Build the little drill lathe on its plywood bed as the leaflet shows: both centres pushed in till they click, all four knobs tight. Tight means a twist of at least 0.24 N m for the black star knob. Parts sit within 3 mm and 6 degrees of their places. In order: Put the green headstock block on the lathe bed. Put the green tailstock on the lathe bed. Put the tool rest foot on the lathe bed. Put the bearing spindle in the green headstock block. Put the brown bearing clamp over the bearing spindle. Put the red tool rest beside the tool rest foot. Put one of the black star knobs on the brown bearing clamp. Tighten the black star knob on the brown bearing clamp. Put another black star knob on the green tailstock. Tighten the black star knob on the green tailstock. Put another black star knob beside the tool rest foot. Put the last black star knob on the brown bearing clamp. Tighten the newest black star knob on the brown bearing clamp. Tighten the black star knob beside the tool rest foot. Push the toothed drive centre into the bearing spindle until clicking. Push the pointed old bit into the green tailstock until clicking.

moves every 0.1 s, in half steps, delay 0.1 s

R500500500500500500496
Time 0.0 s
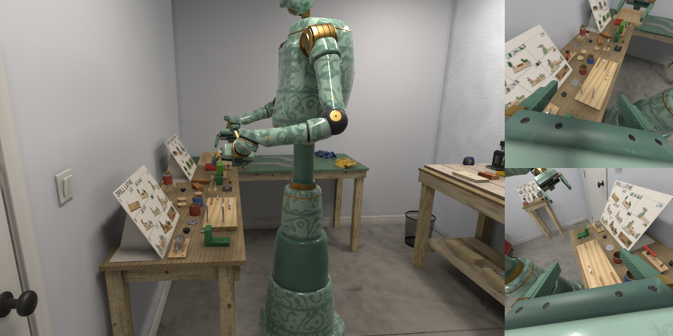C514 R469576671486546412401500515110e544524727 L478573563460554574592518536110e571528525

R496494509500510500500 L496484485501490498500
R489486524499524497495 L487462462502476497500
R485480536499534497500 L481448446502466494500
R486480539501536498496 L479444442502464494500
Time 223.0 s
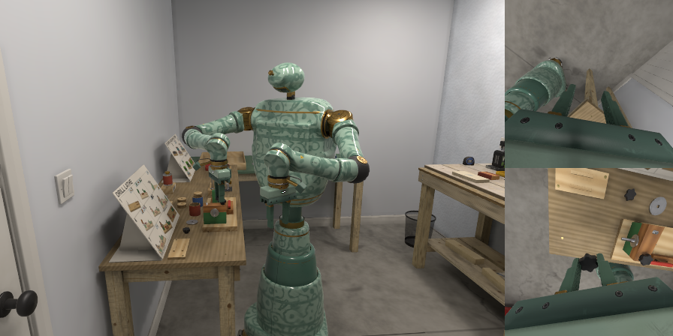C514 R473608552499600500451499587030e437554614 L522607494499600499417499444049e589568519

hold
hold
hold
hold
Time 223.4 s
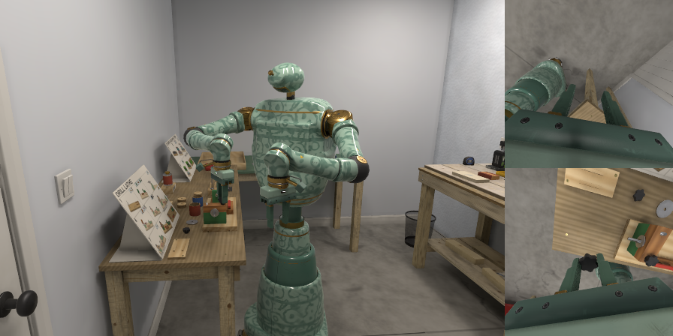C514 R474608551499600500450500587030e438555614 L522607494499600499417499444049e589568519

B500501497
B501503488
B502507476
L500500500 B502511463
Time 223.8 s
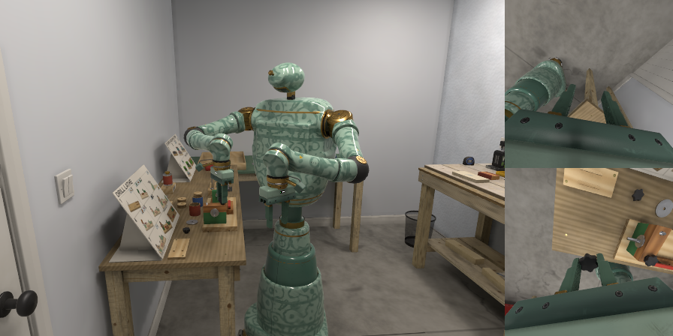C514 R472608553499600500452500588030e438555617 L519607494499600499416499446049e586568516

B503514452
B504517442
B505519433
B506520427
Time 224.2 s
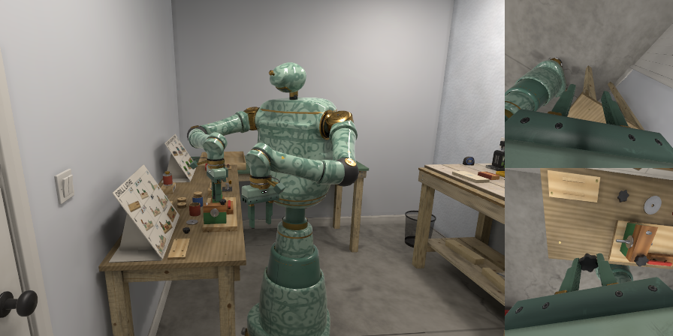C514 R465608560499600500466500594030e441555631 L503607495499600500409499460049e570568506

B506521424
B506522423
B505522424
B505521428
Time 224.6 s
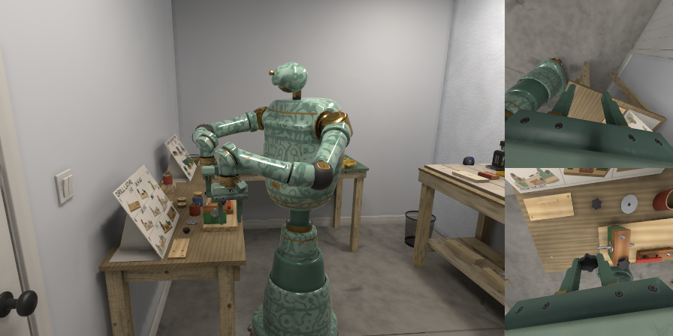C514 R456608574499600500488500599030e448555648 L478607502499600500402499481049e546568498

B505519434
B504516441
B503514451
B503511463
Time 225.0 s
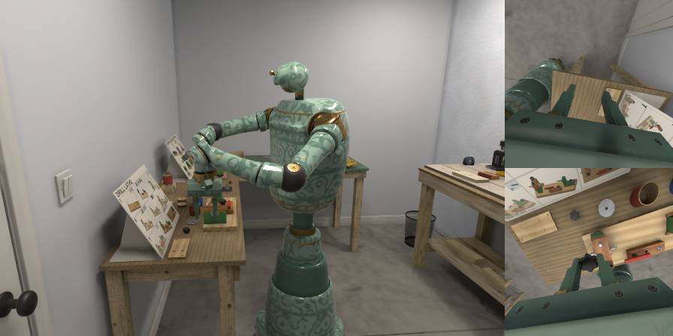C514 R451608587499600500507500600030e457555661 L459607512499600500400499500049e527568495

B502507475
B501503488
B500502492
B498504485
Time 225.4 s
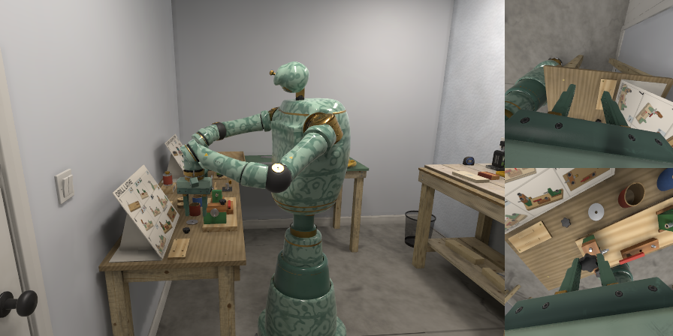C514 R450608591499600500514500599030e460555664 L453607516499600500400499506049e521568495

B496507473
B495511460
B494514449
B493516440
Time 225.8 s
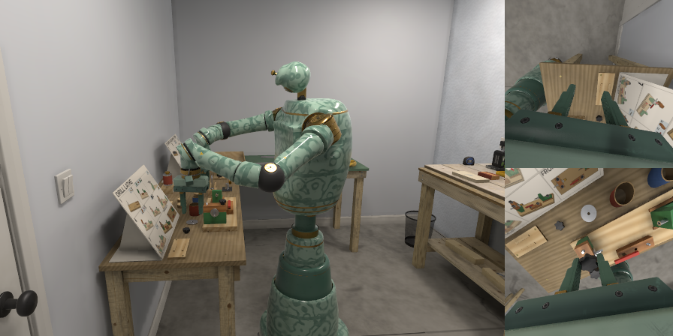C514 R451608599499600500523500597030e470554671 L447607524499600500401499516049e511568497

B492518432
B492520426
B492521423
B492521423
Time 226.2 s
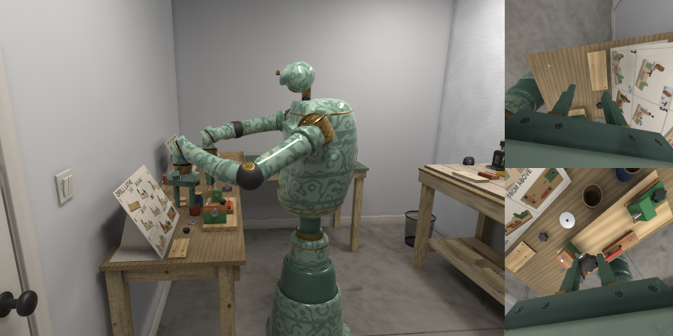C514 R456608616499600501543500590030e490555683 L437607543499600500407499536049e493568503

B491520425
B492519429
B493517435
B493515444
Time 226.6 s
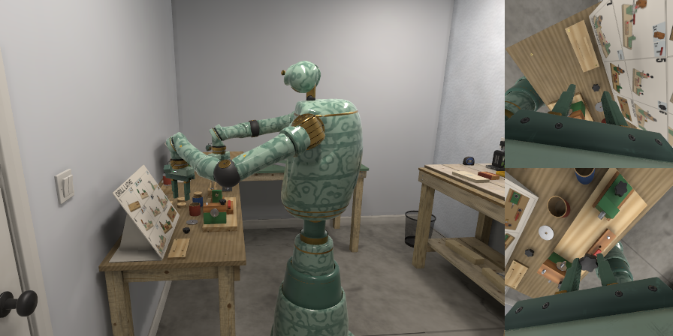C514 R465608631499600501561500579030e512555689 L431607564499600501417499555049e478568513

B494513454
B496510465
B498506478
B499502490
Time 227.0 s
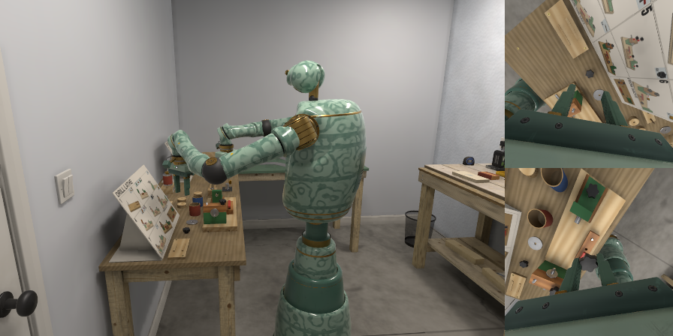C514 R472608639499600501571500571030e524555690 L429607577499600501424499565049e470568519

hold
hold
hold
hold
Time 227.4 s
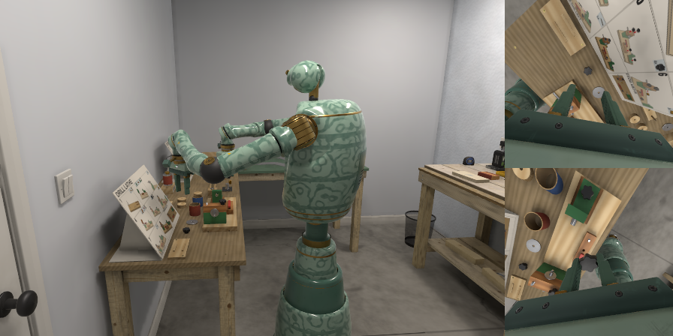C514 R473608640499600501571500570030e525555691 L429607578499600501425499566049e470568519

hold
hold
R502516501500484500500 L503534499
R502532501500470500500 L503572499
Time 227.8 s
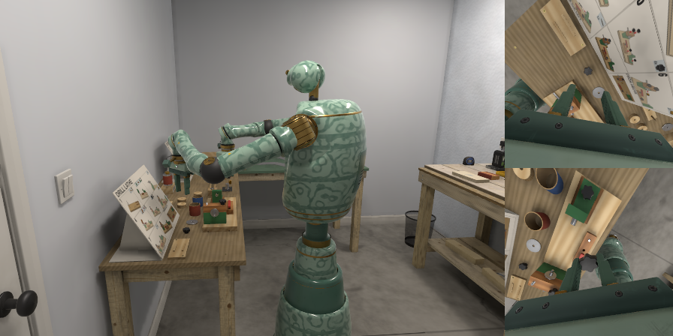C514 R473609640500600501568500573030e525556690 L429609578499600501425499566049e471570520

R502540501500464500500 L504590501
R502538501500462500500 L503586502499500502500
R503538499499462502500 L504584501
R503538499499464502500 L504584501499500502500
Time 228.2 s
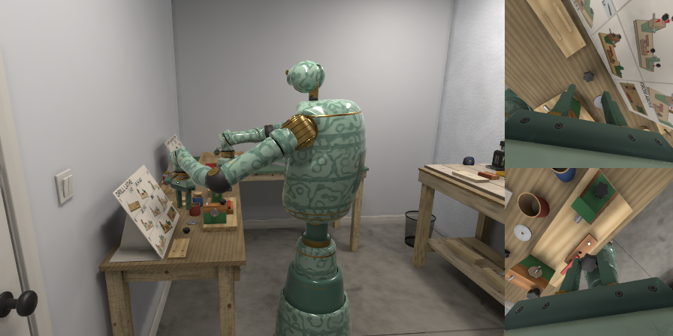C514 R473618640500600500545500589030e526563689 L430629578499600500425500566049e476580522

R502538501500464500500 L504586501
R502538501500462500500 L502580501499498502500
R502540501500462500500 L502550501
R502536501499466502500
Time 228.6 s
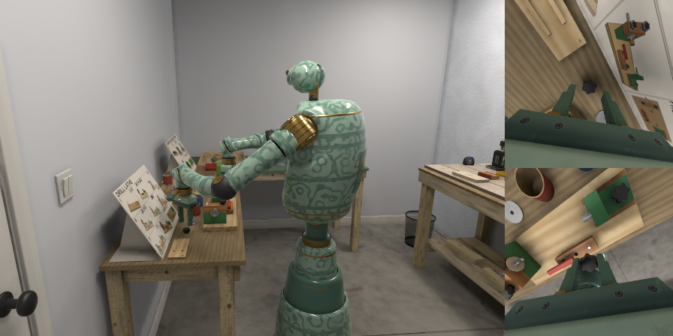C514 R473627640500600500519500598030e528570688 L430644578499600499424500565049e479586525

R500520500499480502500
R500506500
L500500500
R503500499500500500500
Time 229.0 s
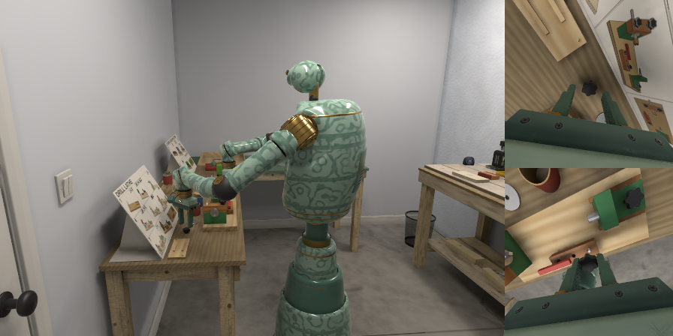C514 R473629640499600500510500599030e529572687 L430644578499600499424500565049e479586525

L502502501500502500497
L502514504500502500497
R500498500 L502528504
L501534503
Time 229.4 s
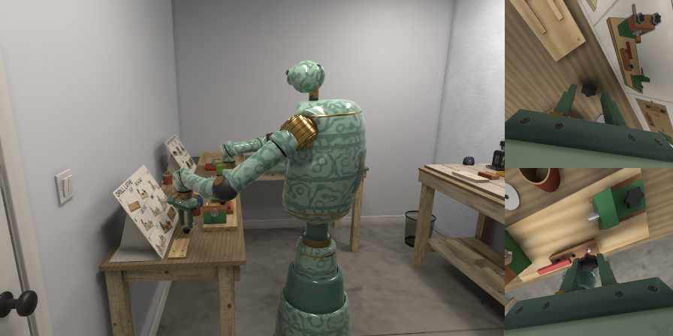C514 R473629640499600500510500599030e529572687 L430648579499600499425500566046e480587526

L502532501503500499500
L500518500
L500504500500500500497
hold
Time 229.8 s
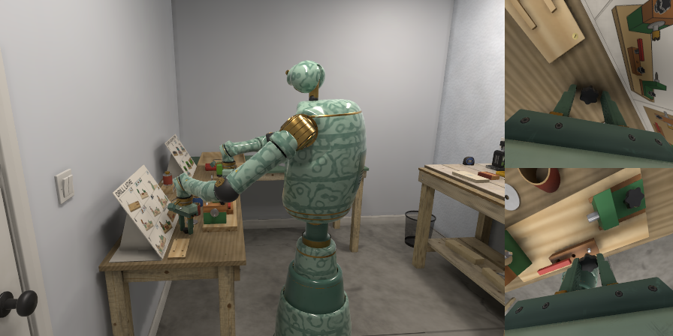C514 R473629640499600500510500599030e529572687 L430652579500600500425500566043e481588527

L502500501500500500460
L501500498500500500460
L501500498500500500490
L501500498500500500490
L500500500500500500490
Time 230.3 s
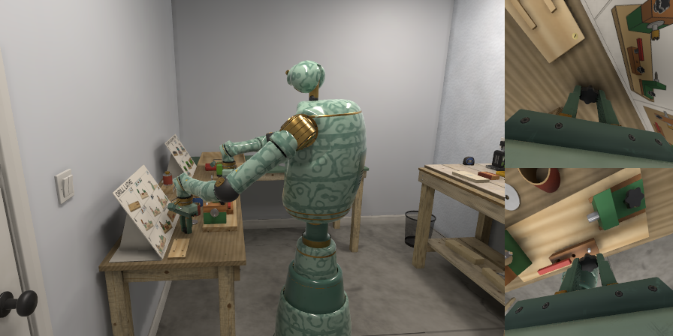C514 R473629640499600500510500599030e529572687 L430652579500600500425500566030e481588527

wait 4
R500506500500484500500 L500478500
R500514500500466500500 L502454501
R501518498500460500500 L503432502500496500500
R503518499500462500500 L508422503500492500500
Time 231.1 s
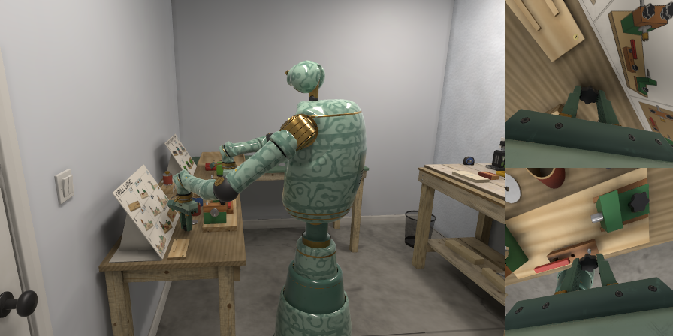C514 R473631640500600500494500600030e529574686 L430646580499600500425499566030e479586525

R503518499500462500500 L513410506500488500500
R500516500500456500500 L517400511498484499500
R500510500499436502500 L523400516499478497500
R500502500499420502500 L528410516499474497500
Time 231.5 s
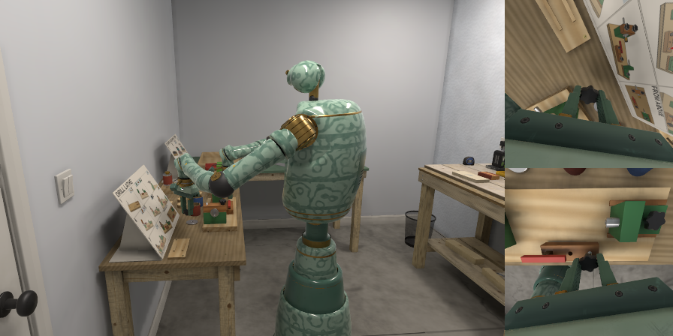C514 R473635640500600500462500593030e530576685 L433626581498600500418499558030e475578522

R502498501502442501500 L533434520499468497500
L534458521498464499500
R500500500 L538480523500464500500
L538494523501464498500
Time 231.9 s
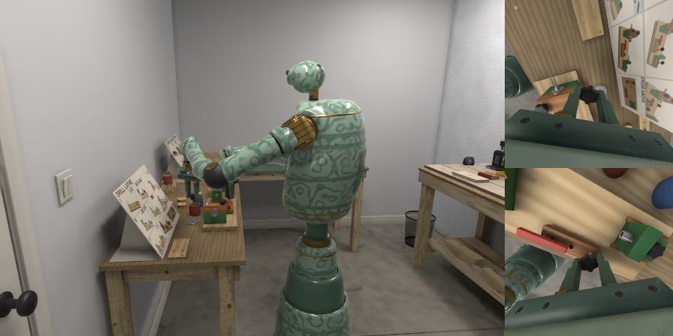C514 R473635640499600500434499575030e530576685 L440614585499600499407499536030e472572521

L538504523501464498500e500504507
L538512523500464500500e503510509
L538524523500464500500
L535532519501460498500
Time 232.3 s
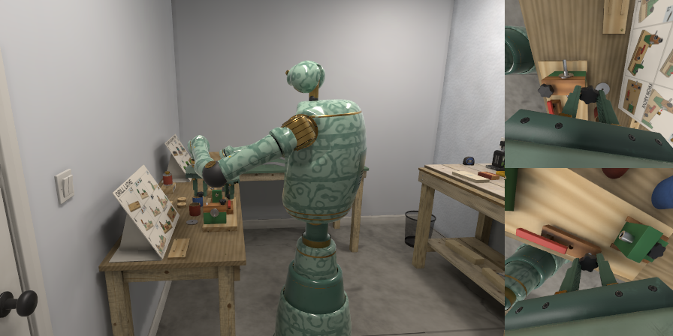C514 R473635640499600500434499575030e530576685 L448615590499600500401499510030e472573523

L523524513501436498500
L507508504500408500500
L500498500500396500500e495486497
L501498498502394501500
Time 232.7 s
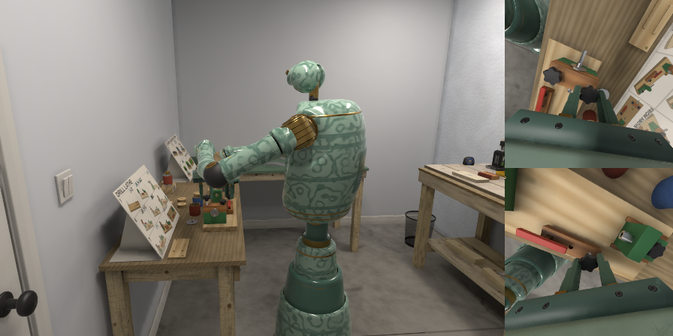C514 R473635640499600500434499575030e530576685 L451620593499600500410499457030e472572523

L501498498502392501500
L501498498500392500500
L500500500500392500500e494488498
L500500500500392500500
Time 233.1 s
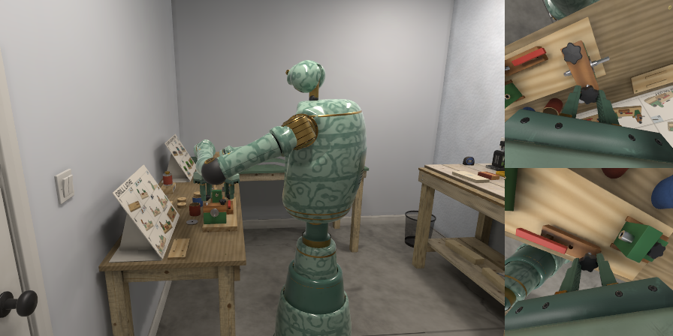C514 R473635640499600500434499575030e530576685 L452620593499600500468500405030e470569522

L502498501500394500500
L500496500500400500500
L501498498502436501500
hold
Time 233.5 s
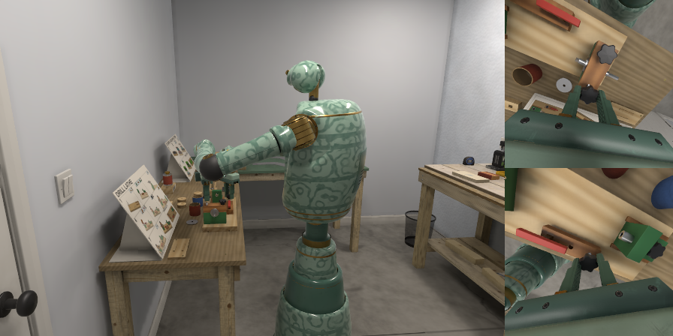C514 R473635640499600500434499575030e530576685 L451619593499600500540500408030e469566522

hold
L500500500500500500500
hold
R502504501 L502506501
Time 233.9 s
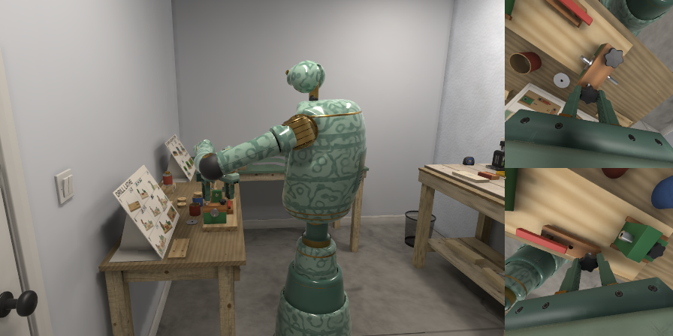C514 R473635640499600500434499575030e530576685 L451620593499600500544501410030e469566522

R502510501497500501500 L503512499
R502512501 L503514499
R500510500 L501512498
R500510500 L500510500
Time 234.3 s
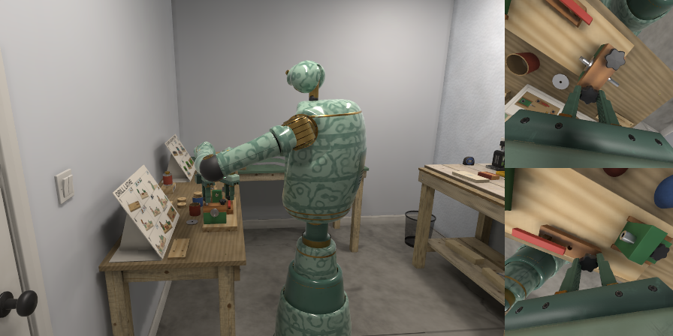C514 R473638641499600499434500575030e531578685 L452622593499600500544501410030e469567522

R501510498502506501500 L500510500500506500500
R501508498500544500500 L503508499500544500500e507518500
R501504498500584500500 L503502499500586500500
R503502499498604499500 L503502499500606500500
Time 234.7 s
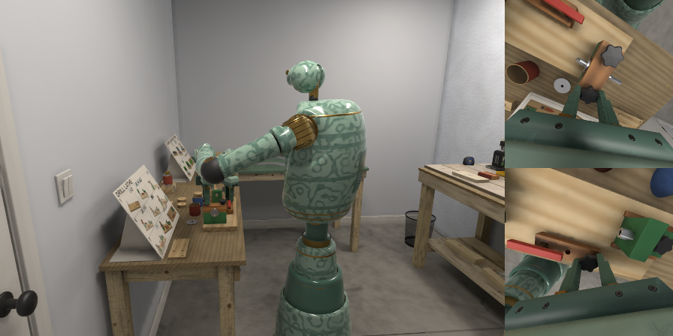C514 R473639641499600500461500592030e531578685 L451624593499600501514501401030e470570522

R503502499498610499500 L503502499500608500500
R503502499498610499500 L503502499500610500500
R503502499498610499500 L503502499500610500500e508518503
R503502499498610499500 L501502498500610500500
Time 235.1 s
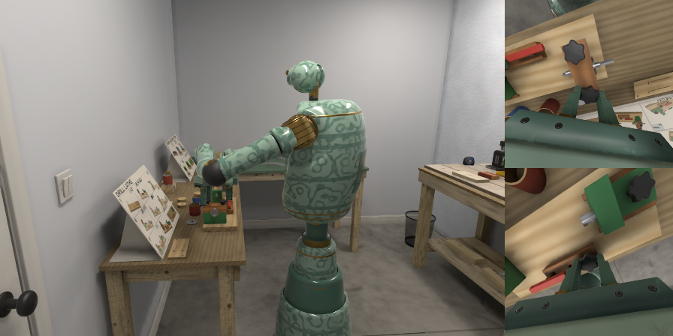C514 R473639641499600500539500592030e531577685 L451624593499600501438500421030e472573522

R502502501498610499500 L501502498500610500500
R502502501498610499500 L502502497500610500500
R502502501498610499500 L502502497499610502500e509518504
R502502501498610499500 L502502497499610502500
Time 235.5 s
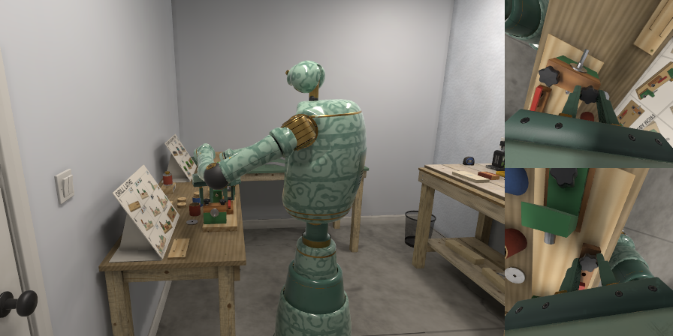C514 R473639640499600500593501536030e530576685 L452624593499600501400500490030e473575523

R502502501500610500500e504504501 L502502497499608502500
R502502501500610500500 L501502498499608502500
R502502501500610500500 L501502498499610502500
R503502499500610500500 L501502498499610502500e509518504
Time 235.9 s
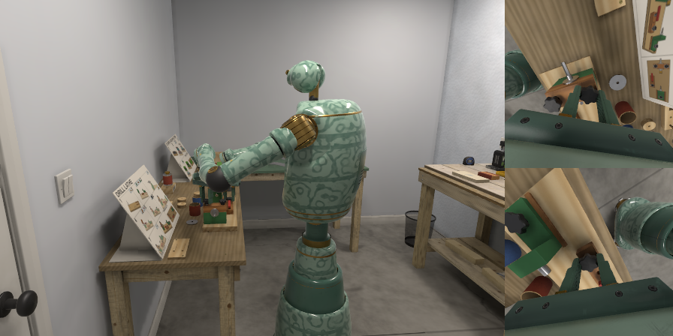C514 R473639640499600500590501457030e530576685 L452624593500600501424499565030e474578524

R503502499498608499500 L499502497499610502500
R503502499498608499500 L499502497502610501500
R504502501498610499500 L499500497502610501500
R504502501498610499500 L499500497501610503500e511518505
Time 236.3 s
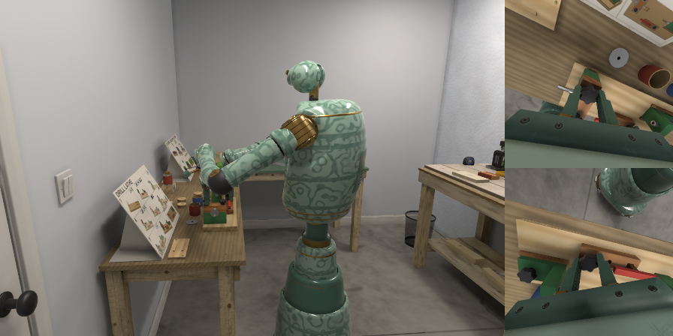C514 R473639641499600500532500405030e530575686 L452624593500600501494499600030e476581525

R504502501498610499500 L498500499501610503500
R504502501498610499500 L500500500502610501500
R503502499498610499500 L500500500500608500500
R503502499497610498500 L500500500500608500500e512518508
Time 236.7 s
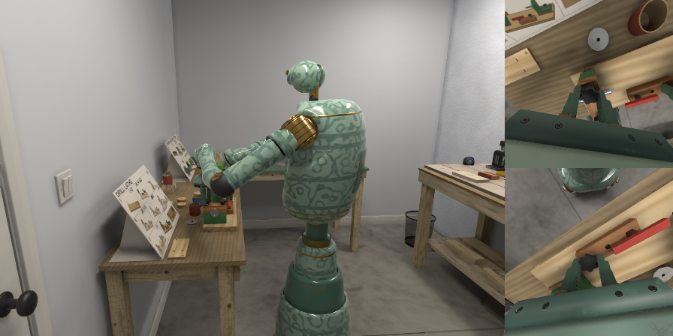C514 R473639641499600501454500411030e529574686 L452624593500600500568500573030e477583526

R503502499497610498500 L500500500502610501500
R503502499498610499500 L500500500502608501500
R503502499498602499500 L500500500500600500500
R503502499500564500500 L502500501500564500500
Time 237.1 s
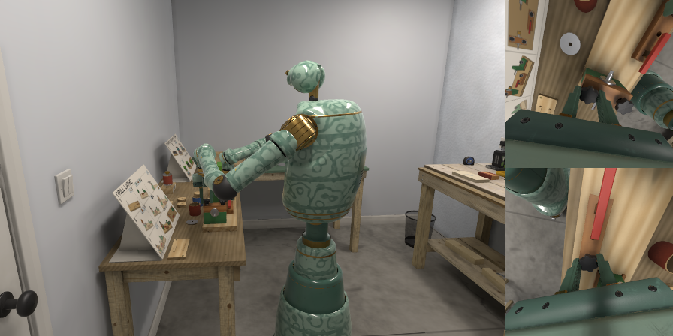C514 R473639641499600500405499470030e529573686 L452624592500600501600500504030e479586527

R503502499500524500500 L502500501500524500500
hold
hold
R503502499500500500510 L502500501500500500510
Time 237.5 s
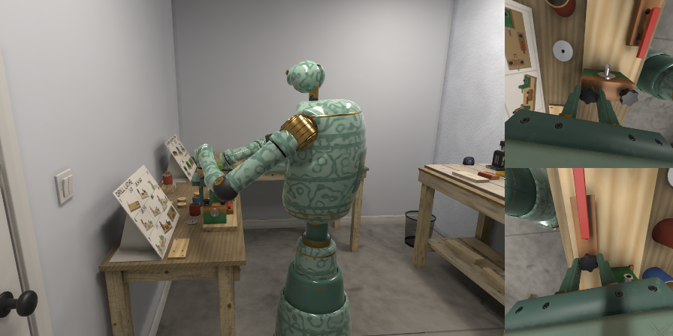C514 R473639641499600500402499480030e529573686 L452624592500600501600501493030e480587527

R503502499500500500508 L502500501500500500508
hold
hold
R501498498500476500500 L501500498500476500500e503502499
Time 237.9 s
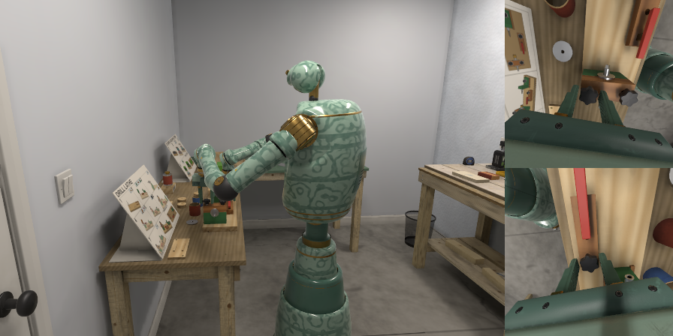C514 R473640641499600500402499480038e529573686 L452624593500600501600500493038e480587527

R501498498500434500500 L501500498500434500500
R500498500499404502500 L500500500500402500500
R500500500499392502500 L500498500500392500500e492488494
R500500500500392500500 L500498500500392500500
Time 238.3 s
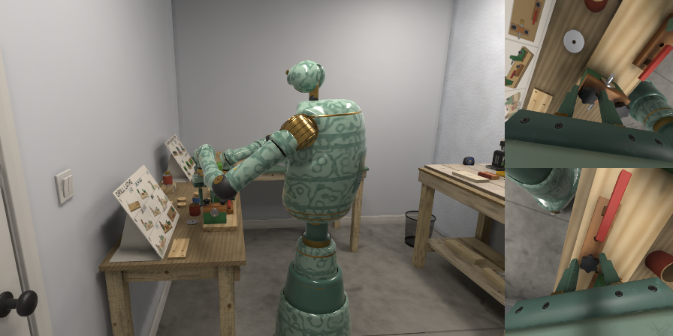C514 R473640641499600499432499427038e530574686 L452624593500600501585500553038e479585526

R500500500502392501500 L501498498500392500500
R501498498502392501500 L501500498500392500500
R503498499500392500500 L500500500500392500500e493490496
R502500501500392500500 L500498500500392500500
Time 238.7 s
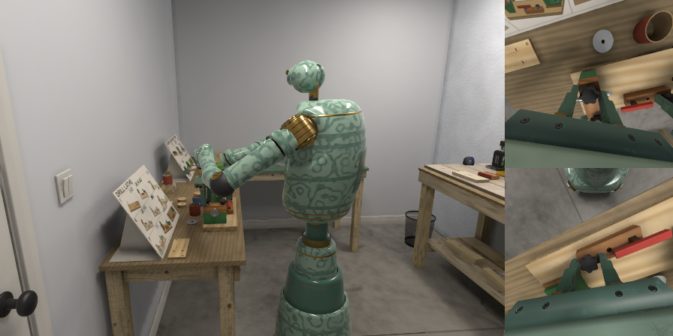C514 R473639640499600499505499400038e530575686 L452624593499600501521499598038e477582525

R502500501500392500500 L500498500500392500500
R500498500502392501500 L500498500500392500500
R501498498502392501500 L503500499500392500500e495492497
R501500498502392501500 L503498499500392500500
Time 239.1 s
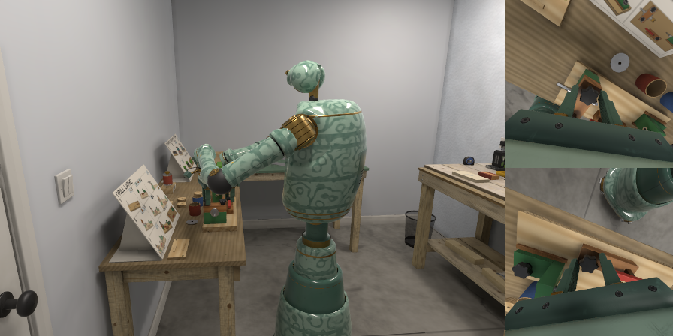C514 R473639641499600500575500434038e530576686 L452624593499600501444499583038e475579524

R500500500500392500500 L501500498500392500500
R500500500500392500500 L500500500501392498500
R500500500500390500500 L500498500501392498500e495490497
R500498500501390503500 L500498500500392500500
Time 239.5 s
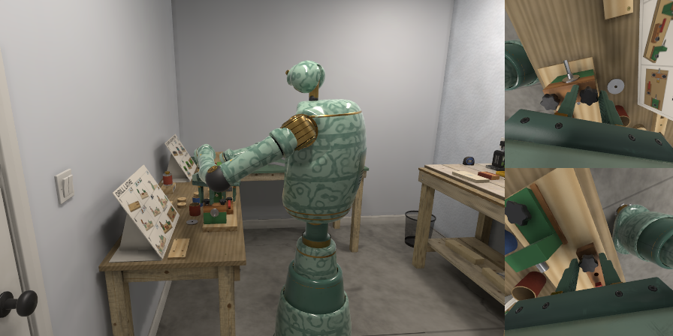C514 R473640640500600499600500509038e530577685 L452624593500600501401499517038e474577523

R502498501501392503500 L500498500500392500500
R502500501500392500500 L502498501500392500500
R500500500500392500500 L503500499500392500500
R501498498500392500500 L501500498501392498500e497492498
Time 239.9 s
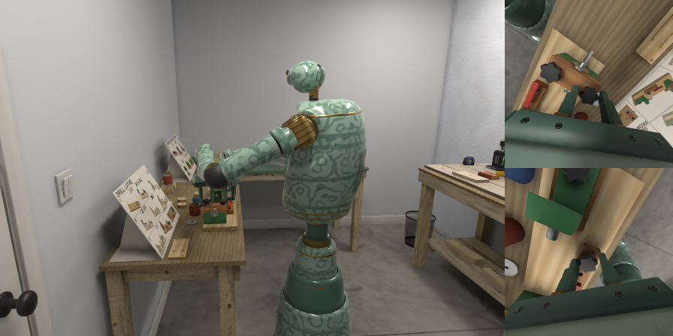C514 R473640641500600499562501578038e531577685 L452624593499600500419499441038e472573523

R501498498502392501500 L501500498501392498500
R501500498501392503500 L500498500500392500500
R500500500499392502500 L500498500500392500500
R502500501500392500500 L502498501500392500500
